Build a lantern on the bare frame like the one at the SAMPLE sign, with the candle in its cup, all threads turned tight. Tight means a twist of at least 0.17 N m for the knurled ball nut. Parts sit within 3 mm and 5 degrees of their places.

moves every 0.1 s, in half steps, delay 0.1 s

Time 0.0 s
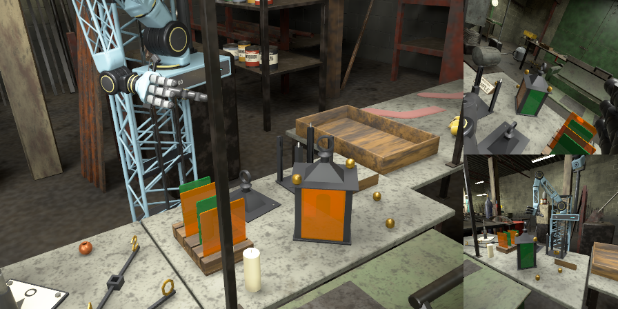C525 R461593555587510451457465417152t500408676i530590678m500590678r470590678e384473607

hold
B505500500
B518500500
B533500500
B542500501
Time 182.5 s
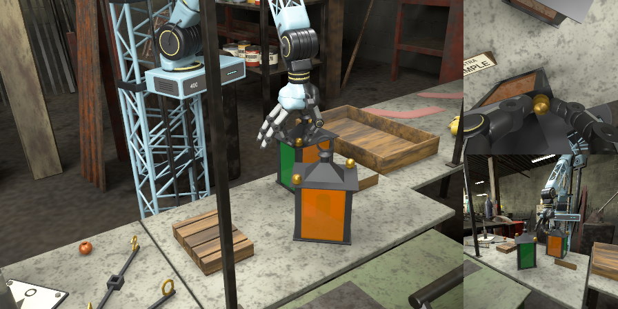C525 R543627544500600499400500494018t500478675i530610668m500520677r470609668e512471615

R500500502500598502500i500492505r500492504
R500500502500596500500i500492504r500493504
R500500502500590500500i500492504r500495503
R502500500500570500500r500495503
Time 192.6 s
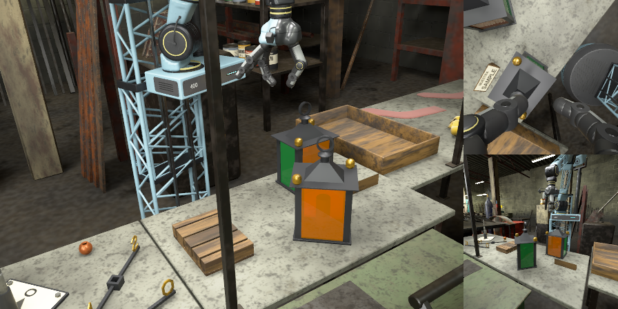C525 R532585557500600499411500546032t500471676i530624657m500527678r470625657e486451643

done
